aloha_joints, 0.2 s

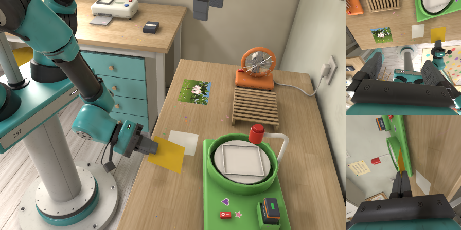R joints -18 52 126 7 -62 68, 622 -49 96, 88 31 -37, -34 -13 -93, 0. L joints -17 29 78 -20 79 21, 649 215 420, 0 0 -100, 0 -100 0, 94. Camera 933 -501 706, -36 66 -66, 87 49 1
[-0.289, 0.509, 1.366, -0.341, 1.381, 0.373, 1.00, -0.312, 0.907, 2.204, 0.128, -1.074, 1.191, 0.00]

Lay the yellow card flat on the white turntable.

[-0.289, 0.509, 1.366, -0.341, 1.381, 0.373, 1.00, -0.332, 0.878, 2.058, 0.155, -0.821, 1.146, 0.00]
